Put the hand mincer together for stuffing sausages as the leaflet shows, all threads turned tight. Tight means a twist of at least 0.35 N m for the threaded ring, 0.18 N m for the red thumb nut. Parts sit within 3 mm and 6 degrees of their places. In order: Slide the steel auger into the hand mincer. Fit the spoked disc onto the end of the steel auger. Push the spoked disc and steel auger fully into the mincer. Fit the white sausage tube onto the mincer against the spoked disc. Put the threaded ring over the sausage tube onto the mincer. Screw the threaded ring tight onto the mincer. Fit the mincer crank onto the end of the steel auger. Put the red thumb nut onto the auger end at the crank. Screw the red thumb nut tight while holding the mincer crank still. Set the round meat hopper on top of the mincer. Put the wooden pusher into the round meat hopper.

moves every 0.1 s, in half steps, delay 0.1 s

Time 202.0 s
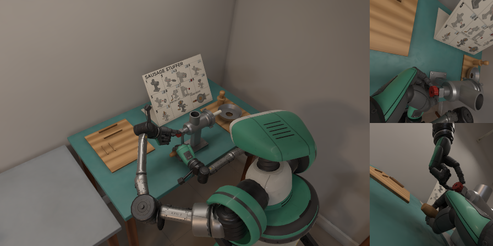C542 R497758481456561566463420548000t516536622i517549623m507545563r490543556l478542551e596753490 L499730483591532527542424451012t516471624i516432625m506456564r490459557l479460552e476721375

L504496498529500523500t503466485i505534485r500498499
L504496498529500523500t503465485l500499499
L502498498531500523500t503464484i506535484
L502498498531500523500t503464483
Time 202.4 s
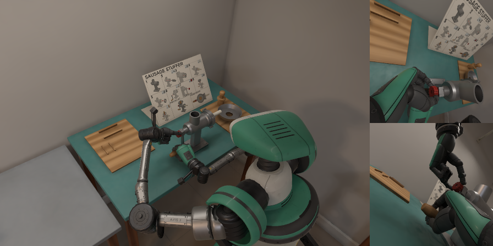C542 R497758481456561566463420548000t516536622i517549623m507545563r490543556l478542551e596753490 L499730482584540535553445436013t517471624i515433625m506455562r490458556l478458551e475724368

L502498498529500523500
L504498496529500523500
L502498496529500523500
L502498498529500521500
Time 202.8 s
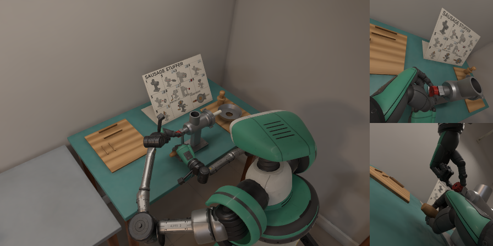C542 R497758481456561566463420548000t516536622i517549623m507545563r490543556l478542551e596753490 L499730482577546544560470426012t517471624i515432625m506455562r490458556l478458551e475727361

L502498498523500517500
hold
hold
L502498500512498510500
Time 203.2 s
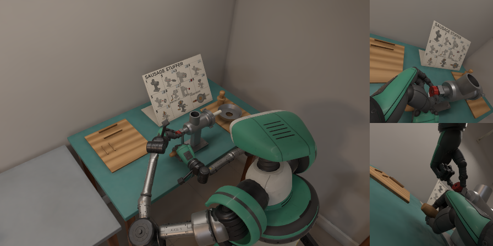C542 R497758481456561566463420548000t516536622i517549623m507545563r490543556l478542551e596753490 L500730482573547548562482424012t517471624i515433625m506455562r490458556l478458551e476728358

L502498498525498519500
L502498496531500523500e505508472
L502498498531500523500t501464484r500499500
L502498498529500523500
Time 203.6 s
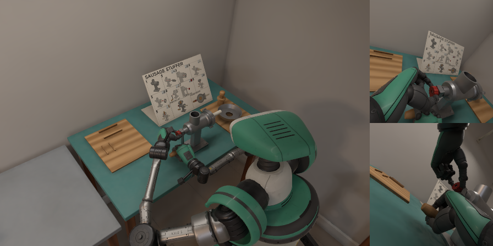C542 R497758481456561566463420548000t516536622i517549623m507545563r490543556l478542551e596753490 L500730482566548558563507423012t517471624i515433625m506455562r490457556l478458551e477730353

L502498498529500523500
L502498498531500523500
L500498498531500523500
L500498498531500523500
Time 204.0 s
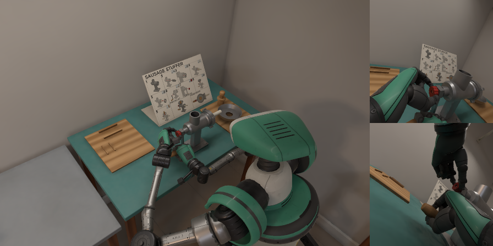C542 R497758481456561566463420548000t516536622i517549623m507545563r490543556l478542551e596753490 L500730482558545568559534427013t517471624i515433625m506455562r490457556l478458551e479734349

L500498498531498523500
L502500498531498523500
L500500498529500521500
L500498500518500513500
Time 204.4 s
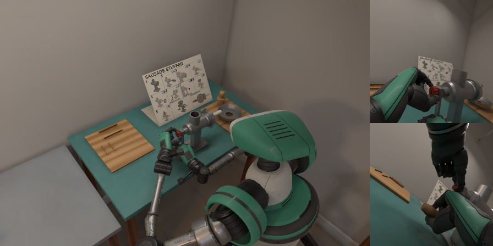C542 R497758481456561566463420548000t517536622i517549623m507545563r490543556l478542551e596753490 L500730481551539577551558436012t517472624i515433625m506455562r490457556l478458551e482739347

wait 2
Lt499472489i505527489
Lt499490498i501510498
Lt500501500i500499500
Lt500501500i500499500
Lt500501500i500498500
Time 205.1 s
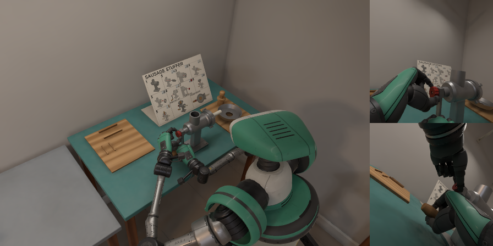C542 R497758481456561566463420548000t517536622i517549623m507545563r490543556l478542551e596753490 L500730481550538578549561438017t518475625i515432625m506455562r490457556l478458551e482740346

Lt500501500i500498500
Lt499505499i500494500m500501502r500501501l500501501
Lt498509499i500492500m500501506r500500503
Lt497509499i500495500m500500507r500502506l501502505
Lt498504500m500500506r500501504l501501504
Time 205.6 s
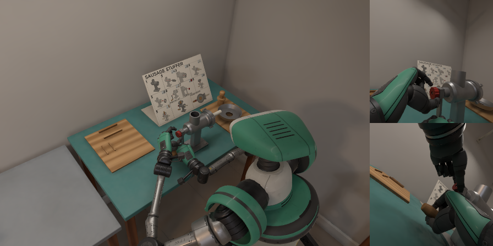C542 R497758481456561566463420548000t516536622i517549623m507545563r490543556l478542551e596753490 L500730482550538578550561438026t517482624i515425625m506456566r490457558l478459552e482740347

L502498500496500498500t499500500m500500506r500503504
L500496502475500481500t500498501r500502503l500500502
L498496504453500463500r500501503
L498496506445500456500m500500501l500500502
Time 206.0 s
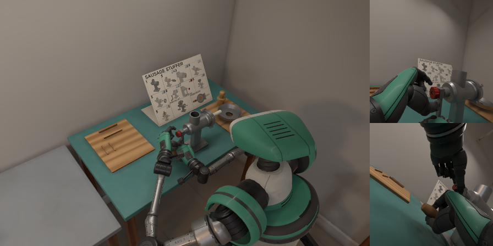C542 R497758481456561566463420548000t516536622i517549623m507545563r490543556l478542551e596753490 L500730482554542573555548432028t515483624i515424625m506456573r490461563l478460556e480736348

L498498506443500456500r500500502l500500502
L498498504441500456500m500500501r500500502
L498498504441500456500l500500502
L498498504443500456500
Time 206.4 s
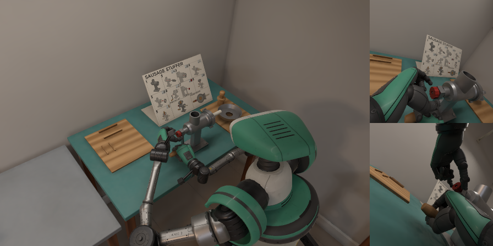C542 R497758481456560566463420548000t516536622i517549623m507545563r490543556l478542551e596753490 L499730482570547554563494423028t515483625i515424625m506456574r490460566l478461558e476728357

L498500504443500456500
L498502504441500456500
L498502504441500456500
L498502504443500456500
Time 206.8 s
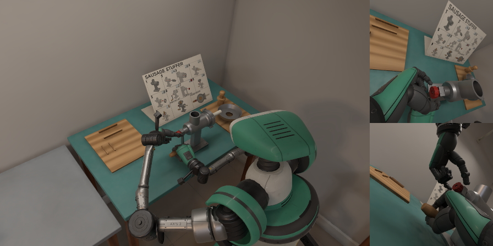C542 R497758481456561566463420548000t516536622i517549623m507545563r490543556l478542551e596753490 L499730482585539535552442437028t515483625i515424625m506456574r490460566l478460560e475722370

L500502504447500458500
L502500502467500475500
L502500500
L502500498498500500500
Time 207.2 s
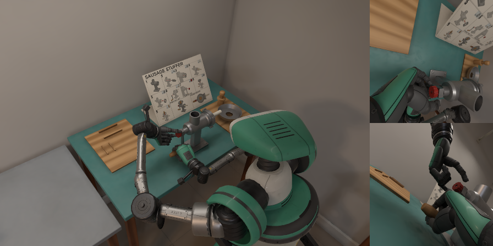C542 R497758481456561566463420548000t516536622i517549623m507545563r490543556l478542551e596753490 L499730483593526525534415460028t515483625i515424625m506456574r490460566l478460560e476720379

hold
hold
L502502500t500497500i501502500
L502504500500502500500t500494500i501505500
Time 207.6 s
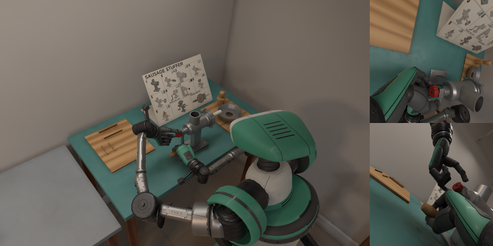C542 R497758481456561566463420548000t516536622i517549623m507545563r490543556l478542551e596753490 L499730483593526525534415460027t515483625i515424625m506456574r490460566l478460560e476720379

Li500504500
Lt500495500i500504500
Lt500495500i500504500
Lt500495500i500504500
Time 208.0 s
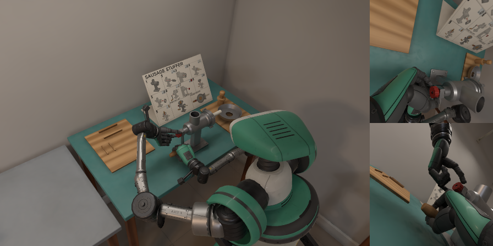C542 R497758481456561566463420548000t516536622i517549623m507545563r490543556l478542551e596753490 L499731483594526524534415460019t515477625i515429625m506456574r490460566l478460560e477720379

Lt500500499i500504500
L502498500502500504500i500501500
L502498500512500512500t501484496i502513497m500500499r500499498l501500499
L504496498523500517500t503469490i504525491m500500497r500500497l501500497
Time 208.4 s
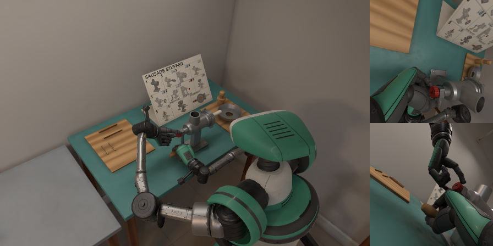C542 R497758481456561566463420548000t516536622i517549623m507545563r490543556l478542551e596753490 L499731483593527524535416458017t515476624i515432625m506456574r490460566l478460560e476720378

L504496496527500521500t504460483i506535484r500500497
L504496498529500523500m500500497r500500497l501500497
L502496498531500523500t502463484i506535483m500500497r500500497
L502496498531500523500t501464484m500500497r500500497l500500498
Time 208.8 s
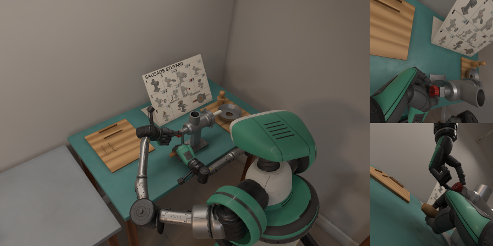C542 R497758481456561566463420548000t516536622i517549623m507545563r490543556l478542551e596753490 L499731482588536530547433443012t518472624i515433625m507456571r490460562l479460556e475723371

L502498500529500523500t500464484i507536483m500500497r500500497l500500498e497504466
L502496498529500525500
L502496498529500525500t499464484m500500497r500499497l500499498
L502498500531500523500
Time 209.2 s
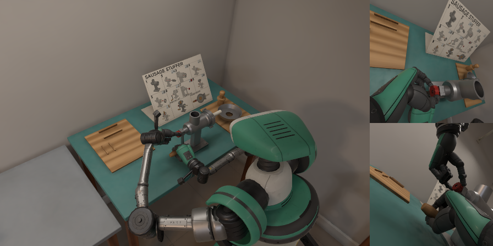C542 R497758481456560566463420548000t517536622i517549623m507545563r490543556l478542551e596753490 L499731482581544538557456430012t520471624i515433625m507456567r491460559l479460554e475724364

L502498500531500523500t497464485m500500497l500499498
L504498498529498523500m500500497r499499499
R504496500 L504496500518498515500
Lt494465484i507537482m500499499r499499499l500499499
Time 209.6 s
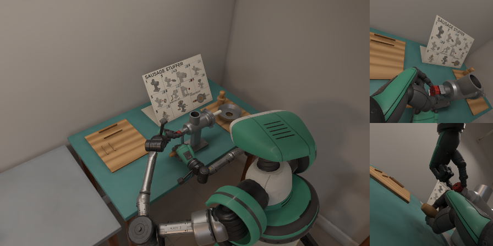C542 R497758481456561566463420548000t516536622i517549623m507545563r490543556l478542551e596753490 L499731482575547547561478424012t522471624i515433625m507456564r490459557l479459552e475726359

Rt500524490i503484492 L502504502
hold
L502504500502500502500r500498499
L504504500512500510500
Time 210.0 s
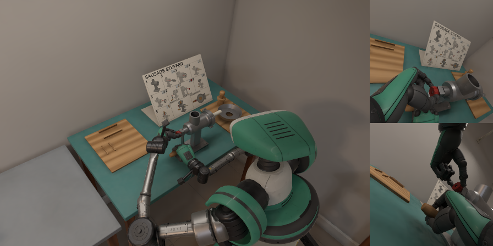C542 R497759481456561566463420548000t516536622i518549623m507545563r490543556l478542551e596753490 L499730482573548549562483423011t519470624i515433625m507455563r490458556l478458551e475727358

L504504498523500517500
L504504498527500521500
L504506498529500523500t495466485
L504506498529500525500
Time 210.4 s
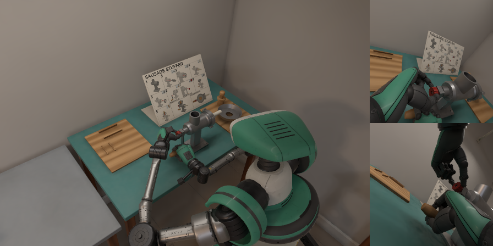C542 R497759481456561566463420548000t516536622i518549623m507545563r490543556l478542551e596753490 L500729482566548558563508422008t518469623i516437624m507455563r490457556l478458551e477729353

L502512498527500523500i505532484
L502514500527500523500
L500516500527500523500
L500516500527500523500
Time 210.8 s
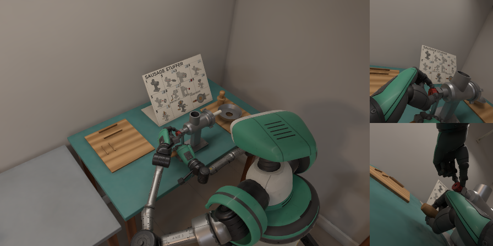C542 R498759481456560567463420548000t516536622i518549623m507545563r490543556l478542551e596753490 L500729481558545568558535427004t520466623i517438624m507455563r490457556l478458551e479733349

L500516502527500523500t494471486
L500518502527500523500t500470485i505529485
L498520504525498521500
L496518506514498512500
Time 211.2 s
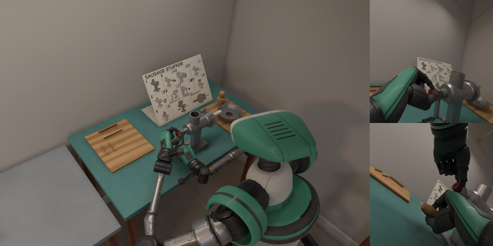C542 R498759481456560567463420548000t516536622i518549623m507545563r490543556l478542551e596753490 L501728481552540575551557435002t521464622i516440624m507455563r490457556l478458551e481736347

hold
L494516508
Ri502485493
hold
R500494502498498500500
hold
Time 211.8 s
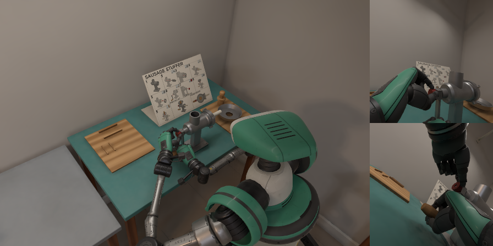C542 R498758481456560567464420548000t516536622i518549623m507545563r490543556l478542551e596753490 L501729481551538577548562438001t522463622i516440624m507455563r490457556l478458551e482738346

hold
Lt498474488i505527486
Lt497483493i503518492m500500502r500501502l500501501
Lt494504501i500499500m500501507r500503506l501501503
Lt493518503i499486502m500501506r500502507l501503506
L494516508496498500500t493521503i499483502m499501508r500501505l501502507
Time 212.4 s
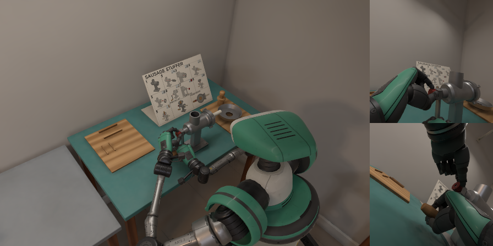C542 R497758481456561566463420548000t517536622i518549623m507545563r490543556l478542551e596753490 L501729481551538577548562438002t522464622i516438624m507456567r490459559l478459553e482738346

Lt491522502i498483501
Lt496510500i499493500m500500504r500500502
Lt500501500i500499500r500500502l500500501
R504498498500500500500 Li500503500m500500501r500500502l500500501
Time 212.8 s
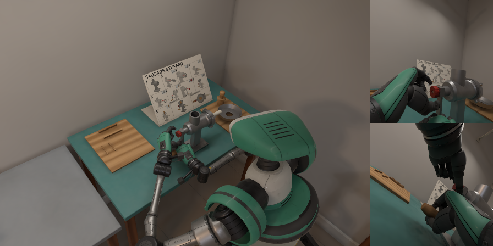C542 R497758481456561566464420548000t517536622i518549623m507545562r490543556l478542551e596753490 L500731482550539577549561437032t514486625i515421625m506457573r490459563l479461559e482738347

R504498500 Lt501497500r500500502
hold
hold
Rt501524490 L502498500498500498500
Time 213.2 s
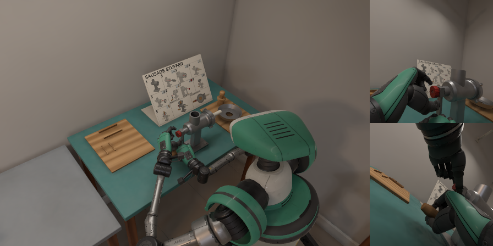C542 R497758481455560566464420548000t517536622i518549623m507545563r490543556l478542551e596753490 L500731482550539577549561437028t515483625i515423625m506457574r490459566l479461560e482738347

L504498500490498490500
L504498500480496485500
L504498502473496481500
L504498502473498479500
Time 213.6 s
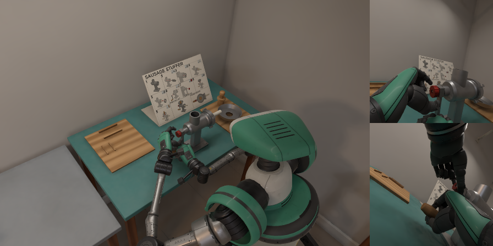C542 R497758481456560566464420548000t517536622i518549623m507545563r490543556l478542551e596753490 L500731482553543573556547432028t515483625i515423625m506457574r490459566l479461560e482739348

L502498502473500479500
L500498502473500479500e482472513
L498498502473500479500
L498498502473500479500
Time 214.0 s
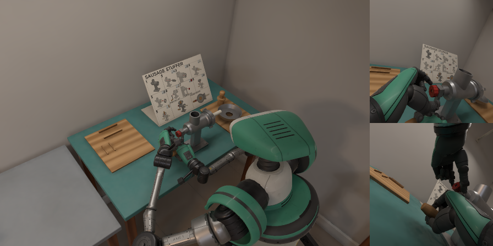C542 R497758481456560566464420548000t517536622i518549623m507545563r490543556l478542551e596753490 L500731482560547564562522425028t515483625i515423625m506457574r490459566l479461560e479734351

L500498502473500479500
L500498502473500479500
L500498502473500479500
L500498502473500479500
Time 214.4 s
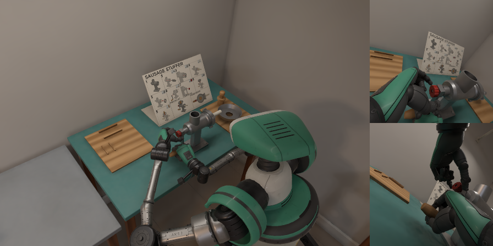C542 R497758481456560566464420548000t517536622i518549623m507545563r490543556l478542551e596753490 L500731482568548555564496423028t515483625i515423625m506457574r490459566l479461560e477731355

L500498502473498481500
L500500502473498481500
L500500502473500479500
L500498502475500481500
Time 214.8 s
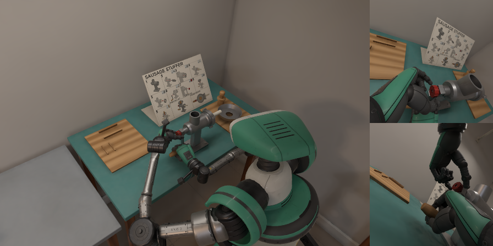C542 R497758481456560566464420548000t517536622i518549623m507545563r490543556l478542551e596753490 L500731482576546546562471427028t515483625i515423625m506457574r490459566l479461560e476728361

L502498502484500489500
L502498500
hold
hold
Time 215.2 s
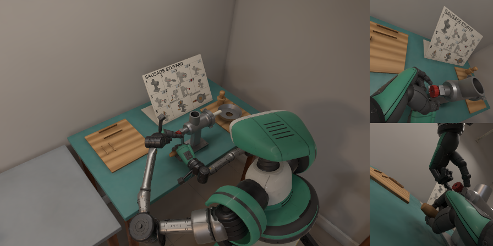C542 R497758481456560566464420548000t517536622i518549623m507545563r490543556l478542551e596753490 L500731482578545543560462430028t515483625i515423625m506457574r490459566l479461560e476727363

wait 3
L500496500t500495500i500505500
L500492502502502500500
hold
Lt501491498i501510498m500500499r500500499l500500499
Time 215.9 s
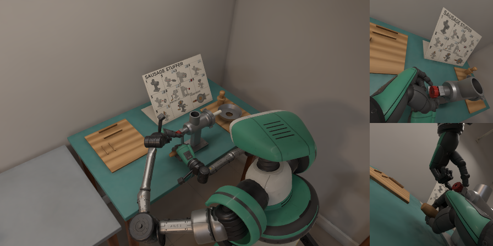C542 R497758481456560566464420548000t517536622i518549623m507545563r490543556l478542551e596753490 L500730483579545542560463429022t515479625i515428625m506457574r490459566l479461560e476727363

Lt500499500i500501500m500499500r500501500l501500500
hold
Lt500497500i500504500
Lt502480495i503520495m500500498r500499498l500500498
Lt503466488i505533487m500500497r500500497
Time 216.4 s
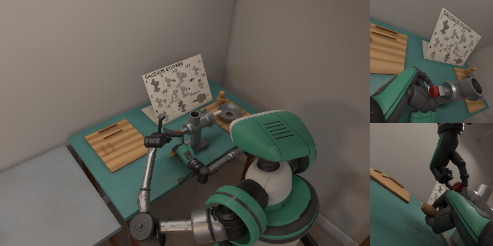C542 R497758481456560566464420548000t517536622i518549623m507545563r490543556l478542551e596753490 L500730483579545542560463429017t515475624i515431625m506456574r490460566l479461560e476727363

Lt504464484i506536483m500500497r500500497l501500497
Lt504463484i506536483m500500497r500500497
L500498498m500500497r500500497l501500497
Lm500500497r500500497
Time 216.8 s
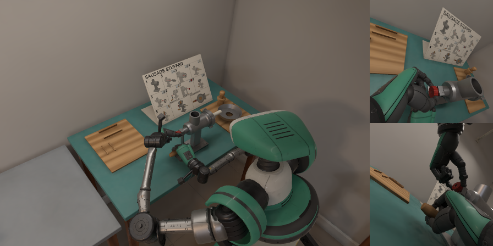C542 R497758481456560566464420548000t517536622i518549623m507545563r490543556l478542551e596753490 L500730483579545542560463429013t516472624i515433625m506456570r490460562l480461556e476727363

L500498500t503464484m500500497r500500497l500500498
Lm500500497r500499497l500500498
L500498498502500502500
L502498498512500510500m500500497r500499498l500499498
L502498498523500517500
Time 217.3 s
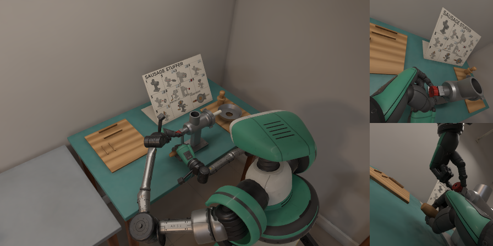C542 R497758481456560566464420548000t517536622i518549623m507545563r490543556l478542551e596753490 L500730483578545543560465428013t516472624i515433625m506456566r490459558l479461553e476728362

L502498496527500523500
L504500496527500523500m500499499r499499499l500499499
L504500498518500513500
hold
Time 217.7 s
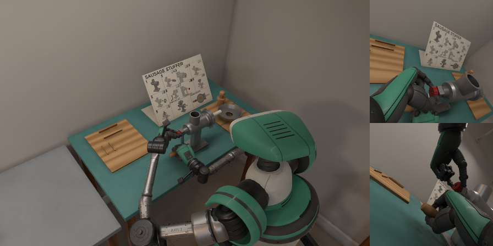C542 R497758481456560566464420548000t517536622i518549623m507545563r490543556l478542551e596753490 L500730482571548551563488423012t519472624i515434625m506455563r490459557l479459552e477730357

Lt499465485r500498499l500499499
hold
L502500500502500504500
L502500500512500512500
L504500498523500519500
